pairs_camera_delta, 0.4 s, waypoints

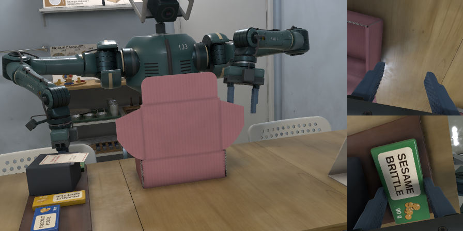R -318 151 1166, 6 98 21, -18 -20 96, 54. L 203 -20 1174, -6 100 -2, 98 6 19, 60. Base. Camera 398, -6 -98 -21

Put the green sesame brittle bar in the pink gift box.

R: position x=-5 y=-63 z=-14 rotation rx=-0.1 ry=+0.0 rz=+0.0 grip=-10 | base forward=+0 left=+0 turn_left=+0.0
